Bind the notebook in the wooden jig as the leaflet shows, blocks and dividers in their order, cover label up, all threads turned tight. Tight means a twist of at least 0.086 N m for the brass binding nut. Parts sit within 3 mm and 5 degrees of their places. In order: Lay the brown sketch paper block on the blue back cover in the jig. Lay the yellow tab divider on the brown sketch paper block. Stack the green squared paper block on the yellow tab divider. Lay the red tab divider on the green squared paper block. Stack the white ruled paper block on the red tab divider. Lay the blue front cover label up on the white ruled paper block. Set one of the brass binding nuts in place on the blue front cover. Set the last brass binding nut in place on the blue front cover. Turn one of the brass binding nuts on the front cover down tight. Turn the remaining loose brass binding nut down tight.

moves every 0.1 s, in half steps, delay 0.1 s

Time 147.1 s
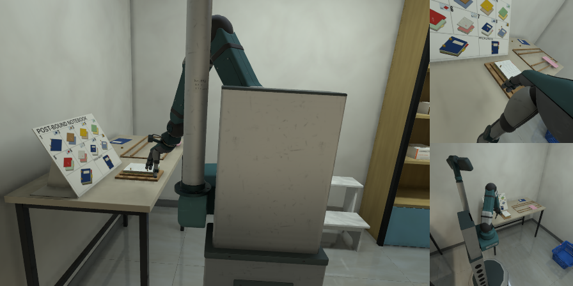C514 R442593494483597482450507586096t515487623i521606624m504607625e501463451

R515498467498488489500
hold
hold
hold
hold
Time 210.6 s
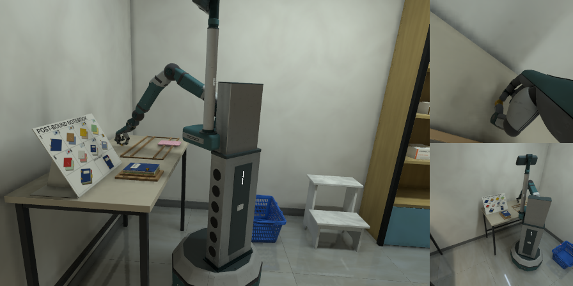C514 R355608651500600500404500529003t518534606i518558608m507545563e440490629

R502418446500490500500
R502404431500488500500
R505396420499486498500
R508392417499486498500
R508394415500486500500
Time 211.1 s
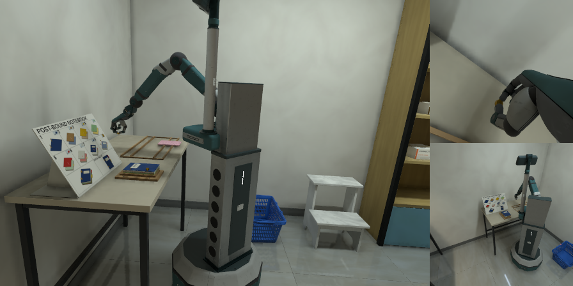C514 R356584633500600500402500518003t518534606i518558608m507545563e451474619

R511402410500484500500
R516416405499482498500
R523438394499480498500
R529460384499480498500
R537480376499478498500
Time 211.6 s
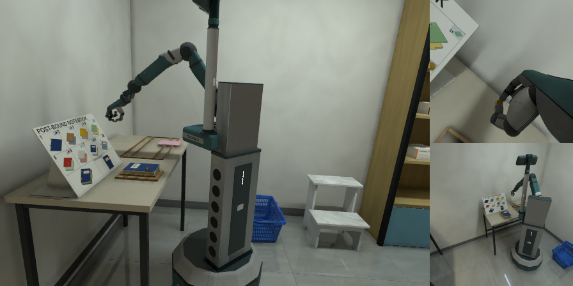C514 R361565609500600501400500502003t518534606i518558608m507545563e464464610

R543492370500476500500
R551500368500474500500
R558500370500474500500
R563502375498474499500
R568508378498474499500
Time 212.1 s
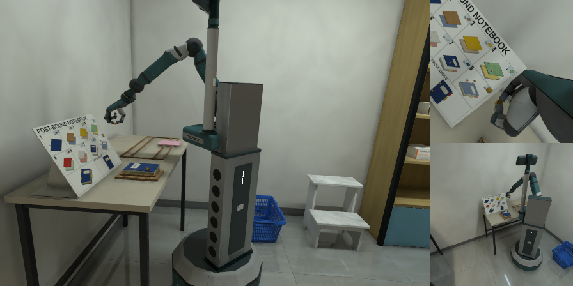C514 R374564577500600501402500479003t518534606i518558608m507545563e472460601

R569524388500474500500
R570544398500476500500
R567566411498478499500
R565586420498480499500
R564600429499482498500
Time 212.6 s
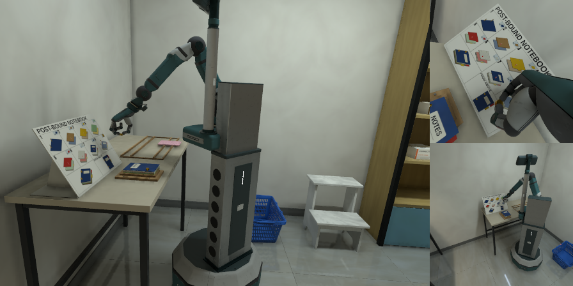C514 R391577554500600501409500459003t518534606i518558608m507545563e472461593

R563604435499482498500
R558596445498484501500
R549582453498486501500
R539560467498490501500
R525538479498494501500
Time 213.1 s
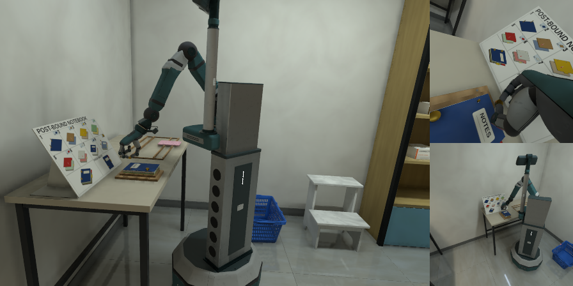C514 R404599541500600501415500448003t518534606i518558608m507545563e463469581

R513518488
hold
hold
hold
R499504496
R497508490500498500500
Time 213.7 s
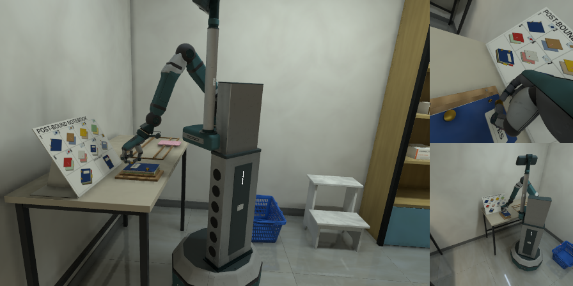C514 R406602540500600500415500447003t518534606i518558608m507545563e462471580

R496512486
R496514485500496500500
R499512488
R500510492
R499508496
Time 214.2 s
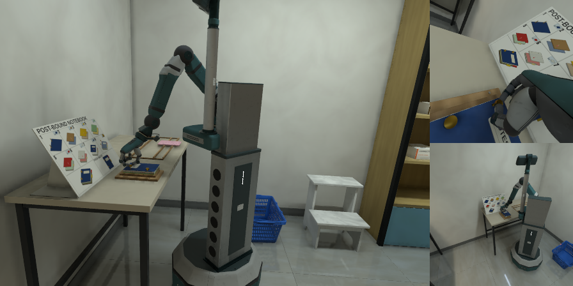C514 R405605537500600500416500445003t518534606i518558608m507545563e460473577

R499508498
R500508500
R500510500t499504498i501493496
R500512500
R501512502
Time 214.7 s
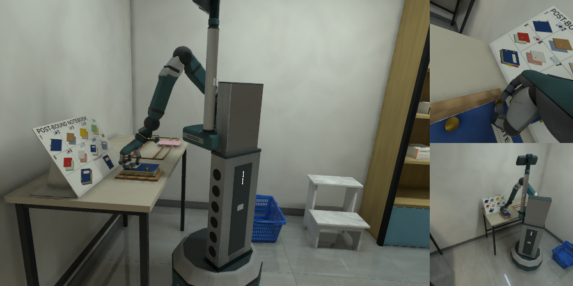C514 R405606536499600500416499445003t518534605i518558608m507545563e459474576

R501512502
R500512500
Rt500503500
hold
hold
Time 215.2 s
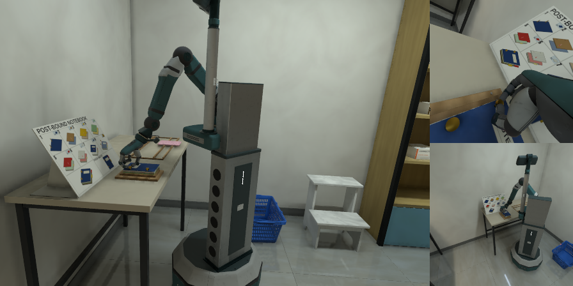C514 R405606536499600500416499445003t517534605i518559608m507545563e459475576

hold
R499512502
R498512501
hold
R499510498
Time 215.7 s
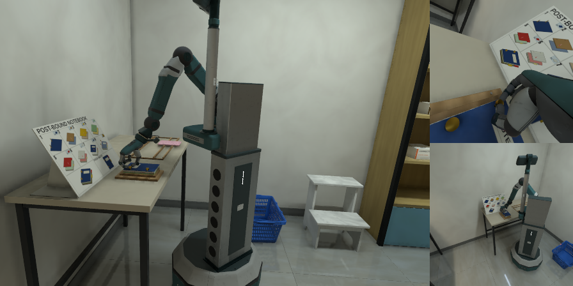C514 R405606536499600500416499445003t517534605i518559608m507545563e459475576

R501512498
R502512499
R504512501
R503512503t502502501
R502512506
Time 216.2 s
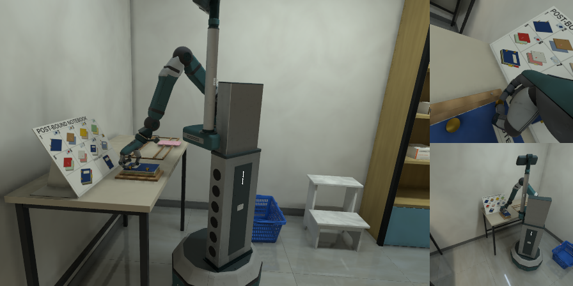C514 R405606536499600499416499445003t516534605i518559608m507545563e459474576

hold
R500512506
R499512504
R499512502
hold
